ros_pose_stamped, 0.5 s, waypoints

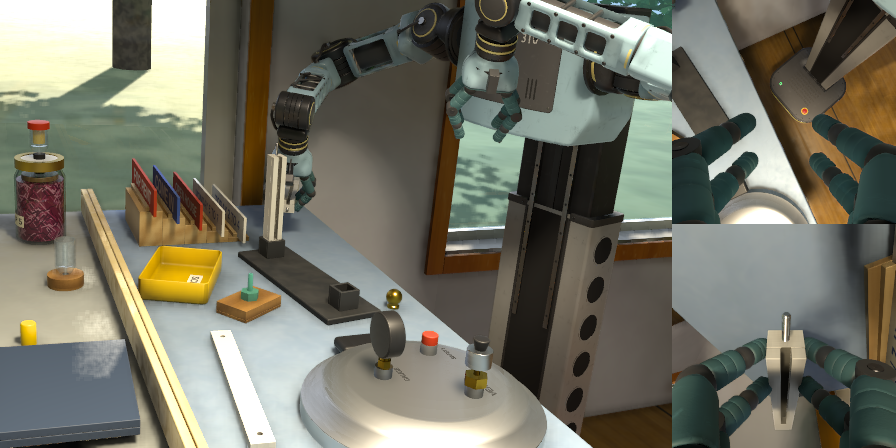R 321 -372 80, -23 -31 -92, 79 -61 1, 20, tips 19 -17 130, 19 20 131, -19 19 131, -19 -18 130. L 302 99 331, -28 -32 -91, -76 66 0, 43, tips 18 30 131, 19 -30 131, -19 -30 131, -19 30 131. Base. Camera 1293 965 556, -61 -74 -30, -78 61 8
right_pose: {position: {x: 0.3206, y: -0.3722, z: 0.0801}, orientation: {x: 0.879, y: 0.433, z: -0.176, w: 0.090}}
right_gripper: {position: 0.0205}
right_thumb: {thumb_x: 0.0185, thumb_y: -0.0170, thumb_z: 0.1299}
right_index: {index_x: 0.0186, index_y: 0.0196, index_z: 0.1306}
right_middle: {middle_x: -0.0186, middle_y: 0.0190, middle_z: 0.1308}
right_ring: {ring_x: -0.0186, ring_y: -0.0176, ring_z: 0.1304}
left_pose: {position: {x: 0.3016, y: 0.0991, z: 0.3308}, orientation: {x: 0.405, y: -0.888, z: 0.090, w: 0.196}}
left_gripper: {position: 0.0432}
left_thumb: {thumb_x: 0.0182, thumb_y: 0.0296, thumb_z: 0.1307}
left_index: {index_x: 0.0186, index_y: -0.0298, index_z: 0.1310}
left_middle: {middle_x: -0.0186, middle_y: -0.0301, middle_z: 0.1314}
left_ring: {ring_x: -0.0186, ring_y: 0.0301, ring_z: 0.1311}
base: {forward: 0.0000, left: 0.0000, turn_left: 0.000}

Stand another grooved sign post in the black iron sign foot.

right_pose: {position: {x: 0.3368, y: -0.3334, z: 0.2040}, orientation: {x: 0.877, y: 0.466, z: -0.103, w: 0.056}}
right_gripper: {position: 0.0054}
right_thumb: {thumb_x: 0.0185, thumb_y: 0.0110, thumb_z: 0.1149}
right_index: {index_x: 0.0186, index_y: -0.0234, index_z: 0.1016}
right_middle: {middle_x: -0.0186, middle_y: -0.0240, middle_z: 0.1008}
right_ring: {ring_x: -0.0186, ring_y: 0.0246, ring_z: 0.1024}
left_pose: {position: {x: 0.3018, y: 0.0993, z: 0.3307}, orientation: {x: 0.405, y: -0.888, z: 0.090, w: 0.195}}
left_gripper: {position: 0.0435}
left_thumb: {thumb_x: 0.0182, thumb_y: 0.0302, thumb_z: 0.1306}
left_index: {index_x: 0.0186, index_y: -0.0300, index_z: 0.1310}
left_middle: {middle_x: -0.0186, middle_y: -0.0301, middle_z: 0.1315}
left_ring: {ring_x: -0.0186, ring_y: 0.0308, ring_z: 0.1307}
